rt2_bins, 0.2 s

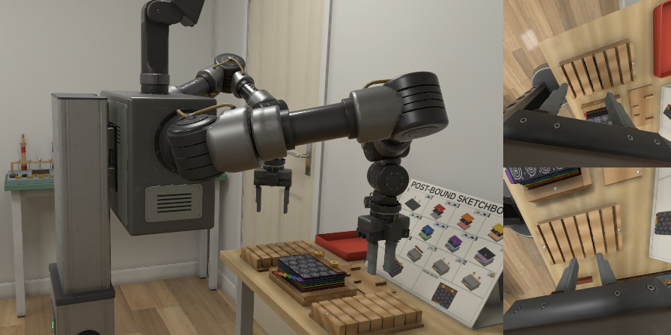R 503 -252 129, 0 0 -100, 100 -1 0, 34. L 462 211 156, 0 -1 -100, 85 -53 1, 69. Base. Camera -238 -1144 544, 41 89 -17, 91 -41 3

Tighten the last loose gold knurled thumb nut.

0 128 128 128 128 128 128 177 127 132 129 128 129 130 94 128 128 128
